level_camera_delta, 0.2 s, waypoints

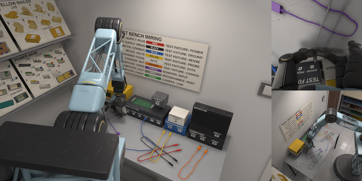R -108 932 1202, -4 100 4, -74 -5 67, 0, tips 0 -15 157, 30 106 171, 0 6 160, -30 106 170. Base. Camera 975, 1 52 86, 100 -2 0

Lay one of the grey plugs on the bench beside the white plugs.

R495500501501499500501t500501499i500500500m500498499r500500500 B500500500
